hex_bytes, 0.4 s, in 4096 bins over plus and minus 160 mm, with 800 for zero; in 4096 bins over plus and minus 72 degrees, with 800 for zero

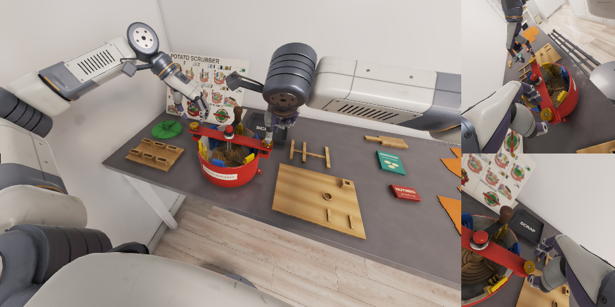R 118 289 352, 0 100 0, 40 0 92, 42, tips 15 18 124, 24 75 125, 6 75 125, -10 41 66, -22 39 59. L -124 289 436, 0 100 0, -97 0 23, 43, tips 15 -18 124, 24 -76 125, 6 -75 125, -10 -40 66, -21 -39 60. Base. Camera 478, 0 73 69, 100 0 0

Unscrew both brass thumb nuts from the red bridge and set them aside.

80F7F291B8008008009BE80180D7FF8007E38068007DA7FE8008008008008008007F781491A7F2803800A128017EA80080081C8007FF821800800800800800800800800800800
